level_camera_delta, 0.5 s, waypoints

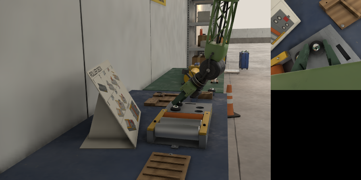R 180 324 1227, -56 71 43, 61 1 79, 44. Base. Camera 384, -1 21 98, 100 3 0

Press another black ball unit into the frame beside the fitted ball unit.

R500517500500500500492 B500500500
